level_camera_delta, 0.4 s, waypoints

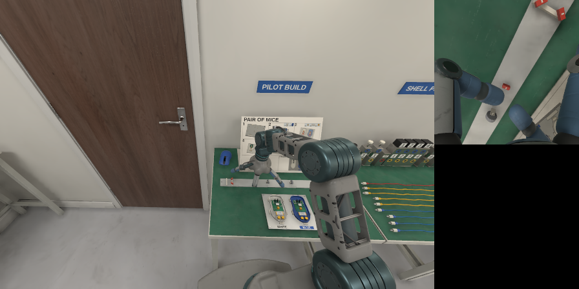R 197 674 524, 0 100 0, 36 0 93, 16, tips 0 -17 127, 124 0 139, 0 18 128, -124 0 138. Base. Camera 706, 0 64 76, 100 0 0

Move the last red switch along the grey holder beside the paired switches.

R502535500500498500501t500500500i500500500m500500500r501500501 B500500500
